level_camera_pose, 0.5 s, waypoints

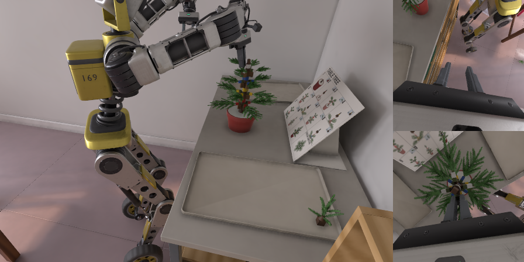R 195 294 938, 20 97 -12, -55 1 -83, 8. L -45 266 1332, -6 87 -50, -99 -1 12, 36. Base. Camera 1376, 1 56 83, 100 -1 0
R549573484520597488445501417008 L489567583494587450401499512036 B500500500

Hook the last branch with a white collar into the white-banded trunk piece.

R548576484520597488445501417000
